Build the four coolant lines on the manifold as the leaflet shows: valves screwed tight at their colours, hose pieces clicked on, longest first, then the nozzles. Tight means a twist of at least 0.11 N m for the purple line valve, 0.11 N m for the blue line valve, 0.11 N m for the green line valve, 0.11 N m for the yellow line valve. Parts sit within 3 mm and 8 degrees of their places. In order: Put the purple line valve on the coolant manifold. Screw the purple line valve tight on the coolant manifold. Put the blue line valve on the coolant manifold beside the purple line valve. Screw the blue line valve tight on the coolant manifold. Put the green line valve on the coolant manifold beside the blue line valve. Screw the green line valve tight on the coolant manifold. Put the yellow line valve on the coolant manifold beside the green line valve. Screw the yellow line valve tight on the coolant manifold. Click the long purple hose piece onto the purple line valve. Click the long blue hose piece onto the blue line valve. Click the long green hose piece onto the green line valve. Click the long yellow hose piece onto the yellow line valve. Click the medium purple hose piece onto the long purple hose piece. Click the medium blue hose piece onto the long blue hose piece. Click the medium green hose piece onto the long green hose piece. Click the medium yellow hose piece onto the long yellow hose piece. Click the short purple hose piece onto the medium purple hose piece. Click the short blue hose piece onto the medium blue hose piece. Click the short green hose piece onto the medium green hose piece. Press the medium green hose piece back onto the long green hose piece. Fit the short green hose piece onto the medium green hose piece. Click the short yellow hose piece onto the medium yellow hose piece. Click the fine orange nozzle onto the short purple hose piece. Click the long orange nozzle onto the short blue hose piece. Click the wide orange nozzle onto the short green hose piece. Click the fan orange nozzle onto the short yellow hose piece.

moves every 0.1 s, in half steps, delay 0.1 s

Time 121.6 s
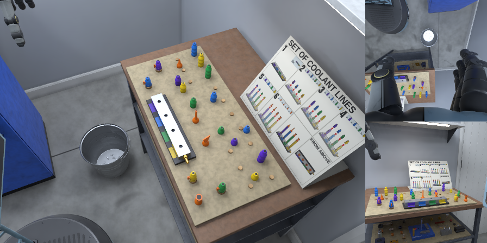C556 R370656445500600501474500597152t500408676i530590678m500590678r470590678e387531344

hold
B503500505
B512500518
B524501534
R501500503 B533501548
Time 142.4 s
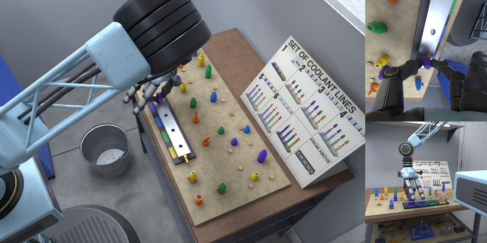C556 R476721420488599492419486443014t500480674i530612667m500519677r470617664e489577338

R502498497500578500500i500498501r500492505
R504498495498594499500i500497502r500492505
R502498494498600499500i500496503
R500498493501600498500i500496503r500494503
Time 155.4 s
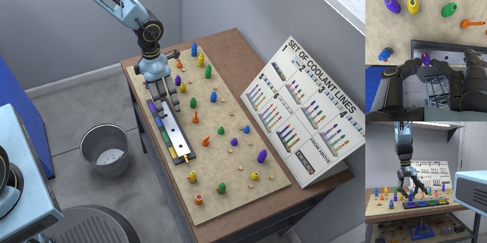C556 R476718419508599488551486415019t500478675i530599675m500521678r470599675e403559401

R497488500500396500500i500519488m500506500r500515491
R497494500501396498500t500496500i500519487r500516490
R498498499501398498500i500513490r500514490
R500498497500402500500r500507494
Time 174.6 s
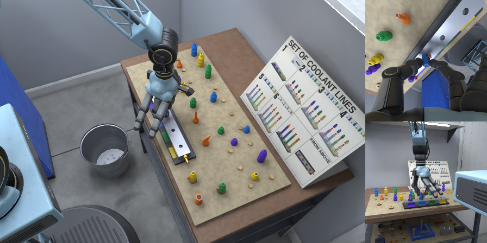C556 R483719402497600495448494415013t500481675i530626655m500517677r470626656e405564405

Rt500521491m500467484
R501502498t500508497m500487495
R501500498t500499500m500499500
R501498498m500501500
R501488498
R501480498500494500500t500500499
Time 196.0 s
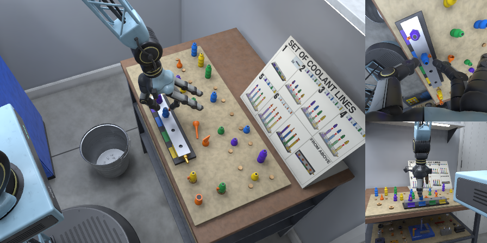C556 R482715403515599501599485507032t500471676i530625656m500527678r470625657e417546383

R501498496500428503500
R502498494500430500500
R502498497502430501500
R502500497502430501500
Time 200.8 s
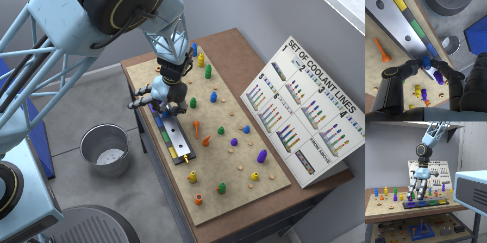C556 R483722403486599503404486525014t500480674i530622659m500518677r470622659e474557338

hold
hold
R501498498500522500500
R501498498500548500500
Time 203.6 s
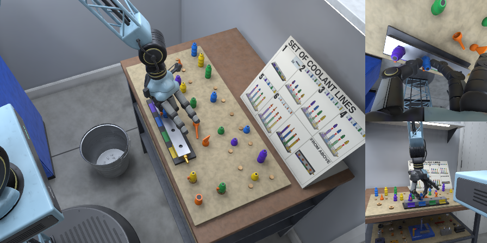C556 R483722402510599490568486428014t500481674i530624658m500518677r470627654e405561402

R497498498
R497498498500502500500
hold
Rt500513495i500502498m500478491
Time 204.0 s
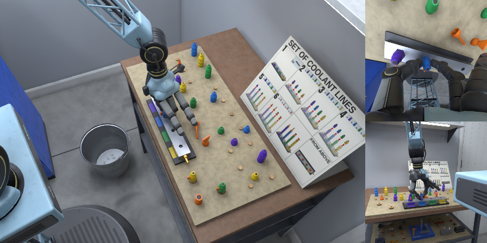C556 R483722403509599489562486423014t500481674i530624658m500519678r470627654e404563403

R497500498t500501500i500501500m500499500
Rt500499500m500501500
R497500498
R497492498t500499499m500499499
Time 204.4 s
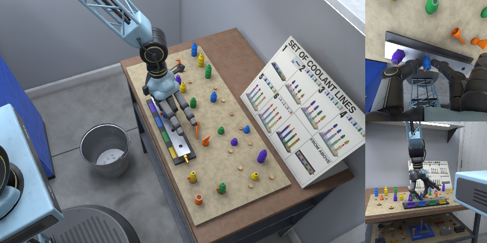C556 R483722403509599489562486423018t500480675i530623658m500522679r470627654e403563403

R497480498m500499499
R501458496500496500500t500495500m500503499
R504436491499490502500t500493501m500505499r500499501
R516434475498470503500m500505500r500498502
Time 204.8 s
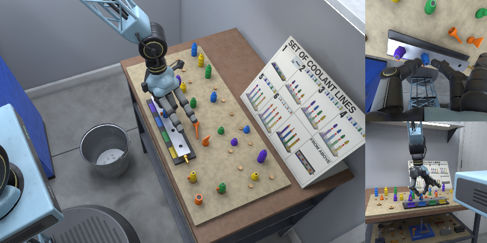C556 R483715402509599489564486424022t500477674i530623658m500523678r470627654e401559401

R531448451499442504500t500496501
R542464439498426506500
R543476438498426506500r500499501
R537486443498430503500i500502498
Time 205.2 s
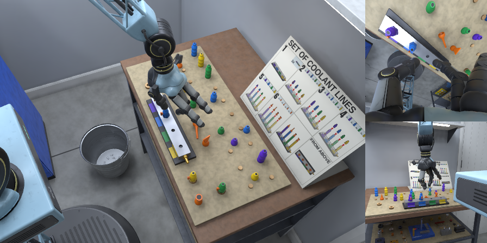C556 R490705392510599492590488459030t500472675i530623658m500526678r470626656e408547387

R535494446498434503500
R534498448499438504500e560480445
R534498451499440504500
R533500452499442504500
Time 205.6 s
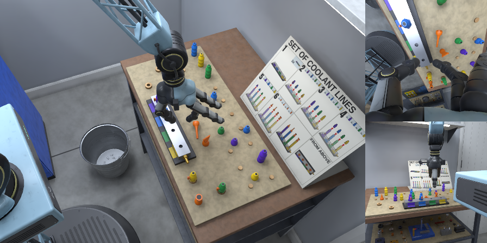C556 R497704380509599496599491508031t500472675i530623659m500526678r470625657e422541373

R533502452500444503500
R532504454500444503500
R530504455500444503500
R533504455500444503500
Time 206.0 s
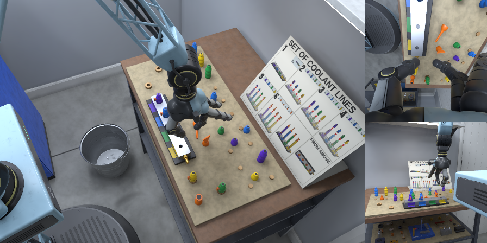C556 R504704370508600499586494550031t500472675i530623659m500526678r470625657e434538360

R532506454500444503500
R532506454500444503500
R532508454502444501500
R533510452502444501500
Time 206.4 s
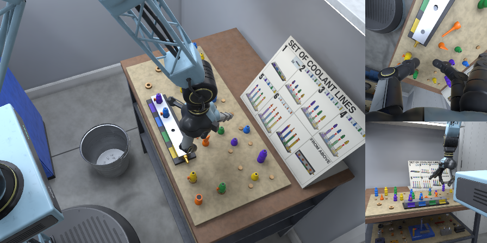C556 R511706361505600502557495582031t500472675i530623659m500526678r470625657e445538348

R533510452499442502500
R534512453500440503500
R534514450502438501500
R538516446502436501500
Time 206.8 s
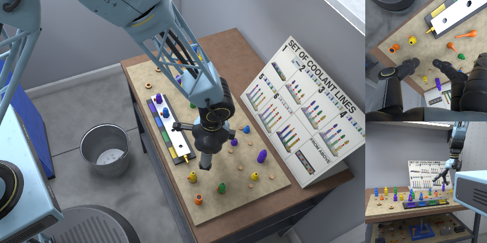C556 R518708350502600504515496599031t500472675i530623659m500526678r470625657e455540335

R538518446502434501500
R538522448502432501500
R533524452502440501500
R526522462502454501500
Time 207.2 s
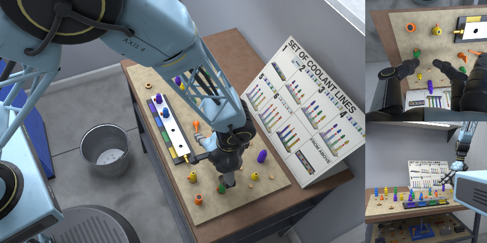C556 R526713339498600505465495594031t500472675i530623659m500526678r470625657e465545320

R518520476500470500500
R511518486500482500500
R505512494500490500500
hold
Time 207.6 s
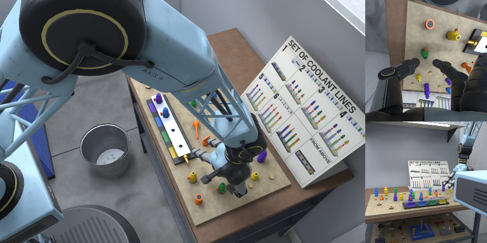C556 R529717334497600505446494584031t500472675i530623659m500526678r470625657e472549313

hold
hold
R498508499
R497516498
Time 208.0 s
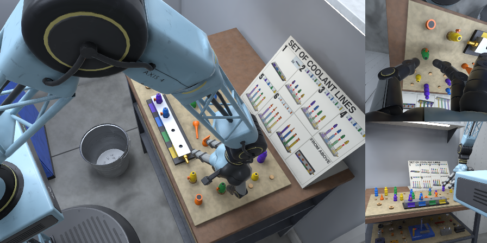C556 R529717334497600505446494584031t500472675i530623659m500526678r470625657e472550312

R497528498e514514511
R498534499
R499532502
R500522500
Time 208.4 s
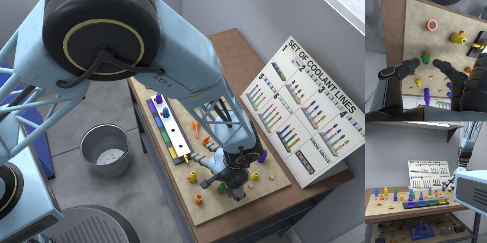C556 R528724333496600505446494584031t500472675i530623659m500526678r470625657e475553314

R500508500
R500502500
hold
hold
Rt500502500i500502498m500498500
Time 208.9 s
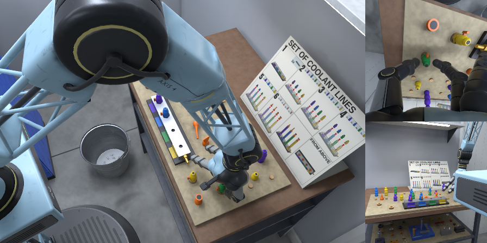C556 R529726333497600505446494584031t500472675i530623659m500526678r470625657e477555314

Rt500506500m500494500
Rt500509500m500491500
Rt500510500m500489500
Rt500506498i500502498m500491497r500498502
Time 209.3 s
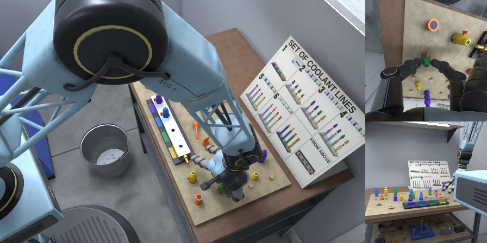C556 R529726333497600505446494584018t500478675i530622660m500520678r470625657e477555314

Rt500515494i500499501m500476489r500495504
Rt500524488i500495504m500463479r500492506
Rt500526487i500492506m500461478r500493506
R500494500t500527487i500492506m500460478r500492506
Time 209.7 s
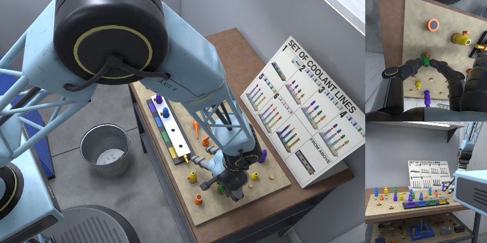C556 R529726333497600505446494584013t500480675i530618663m500517677r470618662e477555314

R500482500i500492506r500492506
R495466504i500492505r500492506
R491450513i500493504r500492505
R475444534
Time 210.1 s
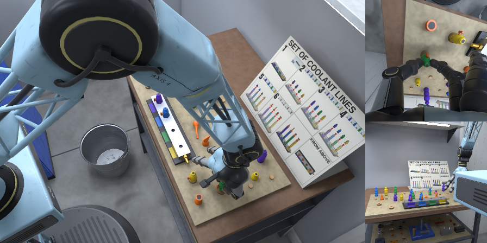C556 R528720334497600505446494584013t500481675i530607670m500517677r470610669e475552314

R456448557i500494503m500460477r500497502
R443456577i500493504r500495502
R436464587500502500500
R434472590i500495502r500497502
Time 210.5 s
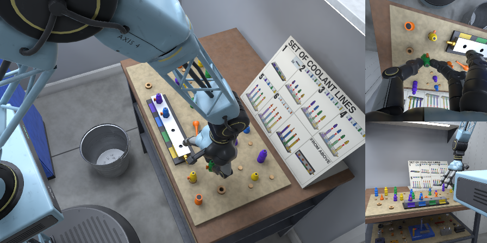C556 R518710348497600505446495584013t500481675i530600674m500517677r470602673e464543319

R431478591r500495502
R431484591
R432490589i500498501r500498501e462488554
R438494584r500498501
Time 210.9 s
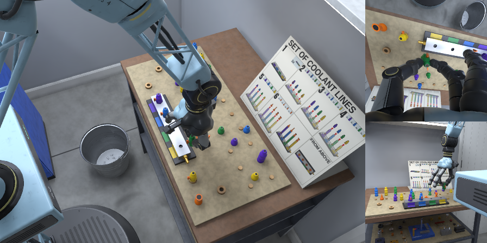C556 R503705367498600505447495584013t500481675i530596676m500517677r470596676e454538330

R445498574
R456502557
R464506546
R475508534
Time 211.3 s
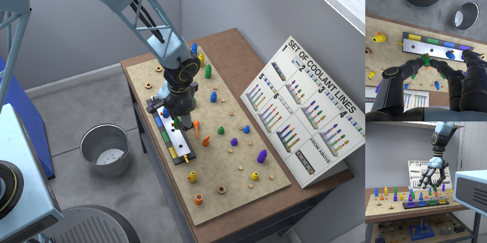C556 R492705382498600505447495584013t500481675i530595676m500517677r470595676e448537340

R485512521
R493510510
hold
hold
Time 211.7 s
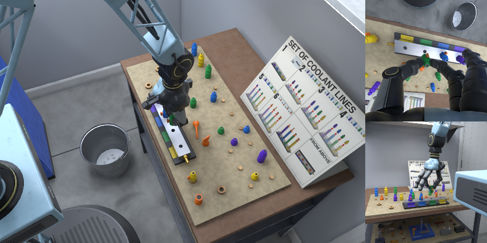C556 R489708387497600505447494584013t500481675i530595676m500517677r470595676e448538344

hold
R501508498502500504500
R502518497505498506500
R505530496508498506500
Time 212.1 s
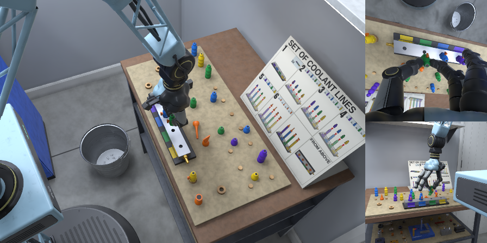C556 R489709386496600506446493584013t500481675i530595676m500517677r470595676e449538343

R502536497508500506500
R500530500
R500520500
R500508500
